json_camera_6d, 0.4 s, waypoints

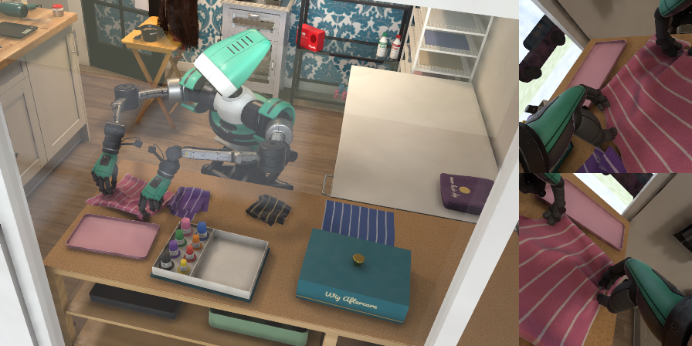R -545 60 1853, -4 79 61, -29 58 -76, 12, tips 15 33 124, 24 60 125, 6 60 125, -9 41 64, -21 39 58. L -375 124 1776, -4 78 63, 65 -45 61, 43, tips 15 -18 124, 24 -76 126, 6 -76 125, -10 -41 66, -22 -39 59. Base. Camera 1993, 7 -80 -59
{"right": {"position": [-0.545, 0.060, 1.853], "rotation": [0.956, 0.211, -0.205, -0.291, 0.578, -0.762], "gripper": 0.012, "thumb": [0.015, 0.033, 0.124], "index": [0.024, 0.060, 0.125], "middle": [0.006, 0.060, 0.125], "ring": [-0.009, 0.041, 0.064], "little": [-0.021, 0.039, 0.058]}, "left": {"position": [-0.375, 0.124, 1.776], "rotation": [-0.758, -0.432, 0.488, 0.651, -0.454, 0.609], "gripper": 0.043, "thumb": [0.015, -0.018, 0.124], "index": [0.024, -0.076, 0.126], "middle": [0.006, -0.076, 0.125], "ring": [-0.010, -0.041, 0.066], "little": [-0.022, -0.039, 0.059]}, "base": [0.000, 0.000, 0.000]}

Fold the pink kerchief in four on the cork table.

{"right": {"position": [-0.545, 0.061, 1.853], "rotation": [0.956, 0.210, -0.206, -0.291, 0.580, -0.761], "gripper": 0.013, "thumb": [0.015, 0.033, 0.125], "index": [0.023, 0.059, 0.125], "middle": [0.007, 0.062, 0.125], "ring": [-0.010, 0.041, 0.064], "little": [-0.021, 0.039, 0.058]}, "left": {"position": [-0.376, 0.128, 1.775], "rotation": [-0.758, -0.433, 0.487, 0.650, -0.453, 0.610], "gripper": 0.044, "thumb": [0.015, -0.018, 0.124], "index": [0.024, -0.076, 0.125], "middle": [0.006, -0.076, 0.125], "ring": [-0.010, -0.041, 0.066], "little": [-0.021, -0.039, 0.059]}, "base": [0.000, 0.000, 0.000]}
